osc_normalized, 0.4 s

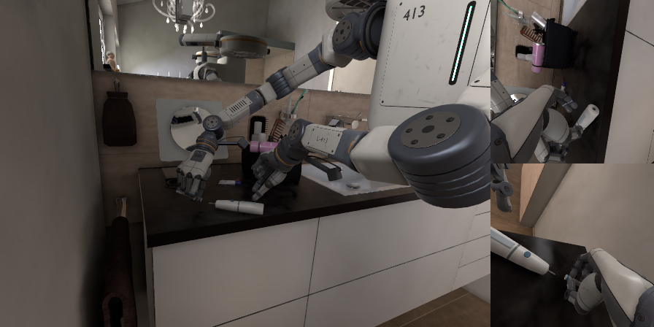R 378 -363 20, 12 -1 -99, 62 78 6, 0, tips 18 35 106, 20 55 109, 6 45 63, -10 43 56, -22 41 51. L 235 -271 62, 48 -31 -82, 54 84 0, 36, tips 15 -22 124, 24 -72 125, 7 -72 125, -10 -40 66, -22 -39 60. Camera 529 270 293, -41 -88 -25, -91 41 6

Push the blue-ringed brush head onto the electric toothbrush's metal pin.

[-0.030, 0.010, -0.035, -0.006, -0.009, 0.020, 1.00, 0.000, 0.000, 0.000, 0.000, 0.000, 0.000, 0.000, 0.000, 0.000, 0.000, 0.000, 0.000, 0.000, 0.000, 0.000, 0.000, -0.006, 0.000, 0.000, 0.000, 0.000, 0.26, 0.000, 0.000, 0.000, 0.000, 0.000, 0.000, 0.000, 0.000, 0.000, 0.000, 0.000, 0.000, 0.000, 0.000, 0.000]
